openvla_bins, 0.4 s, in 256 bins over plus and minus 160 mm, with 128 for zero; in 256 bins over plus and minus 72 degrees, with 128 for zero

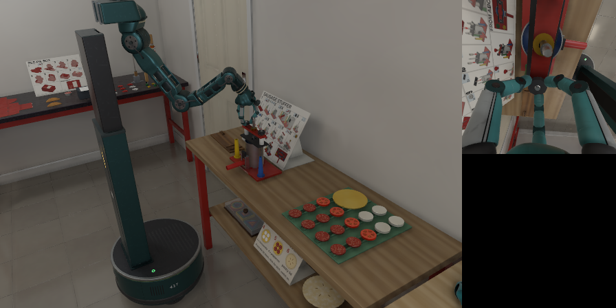R 73 -157 1775, 5 88 47, -99 9 -7, 27, tips 0 -23 152, 17 10 151, -19 11 152. Base. Camera 906, -5 -89 -46

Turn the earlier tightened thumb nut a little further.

128 128 128 128 128 128 55 128 117 131 138 134 131 118 136 133 128 128 128
